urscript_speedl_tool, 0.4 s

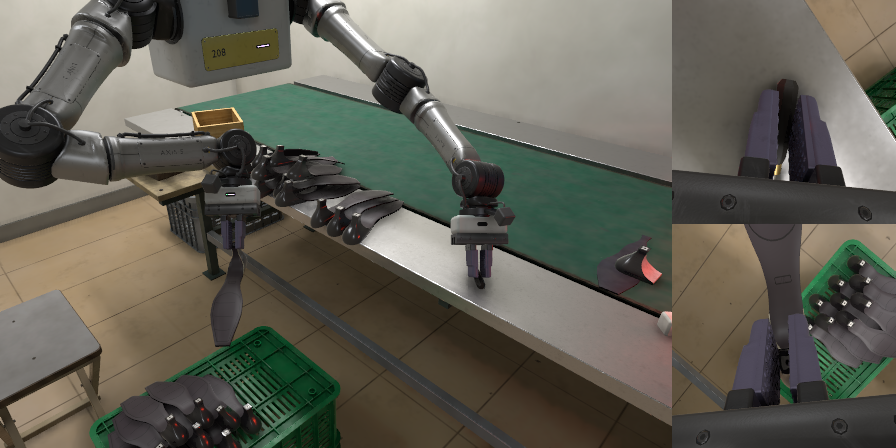R -193 473 755, 3 81 -58, -100 0 -4, 11. L 266 529 739, -2 82 -57, -100 0 3, 12. Base. Camera 1311, 0 50 87, 100 1 0

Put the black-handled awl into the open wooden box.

speedl(in_tool([0.000, 0.000, 0.000, 0.00, 0.00, 0.00]), a=5) # right
rq_move(255) # right
speedl(in_tool([0.051, -0.022, -0.188, -0.02, 0.02, 0.01]), a=5) # left
rq_move(255) # left
set_base([0.000, 0.000, 0.000])
